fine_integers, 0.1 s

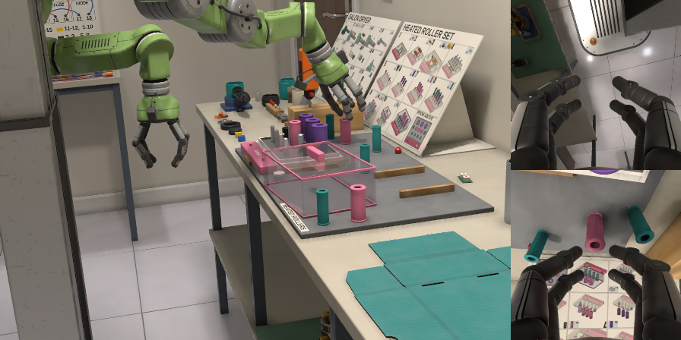R 604 247 876, 46 6 -88, -13 99 0, 33, tips 18 -24 147, 18 25 147, -18 25 147, -18 -25 147. L 140 183 821, 0 0 -100, -96 26 0, 40, tips 18 28 147, 18 -28 147, -18 -28 147, -18 28 147. Base. Camera 51 -1343 1245, 18 94 -29, 98 -21 -6
60418,24691,87613,-1738,26501,423,3328,1841,-2426,14686,1842,2502,14679,-1842,2500,14681,-1842,-2507,14684,14041,18286,82107,19044,-24958,31,4028,1828,2837,14686,1842,-2790,14707,-1842,-2777,14660,-1842,2808,14671,0,0,0

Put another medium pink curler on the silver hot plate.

60406,24704,86395,-1743,26496,430,2663,1841,-1976,14686,1842,2102,14679,-1842,2100,14681,-1842,-2057,14684,14040,18281,82109,19046,-24961,16,4039,1828,2890,14681,1842,-2866,14704,-1842,-2787,14655,-1842,2789,14694,-4,-8,0
